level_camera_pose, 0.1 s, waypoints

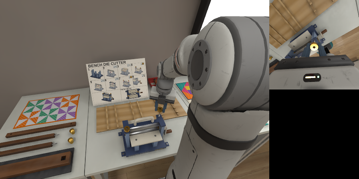R 128 494 447, 0 100 0, 96 0 -29, 27. Base. Camera 1500, 0 63 77, 100 0 0
R532623362500600500596500471027 B500500500

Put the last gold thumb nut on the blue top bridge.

R532626361500600500596500471000 B499500500
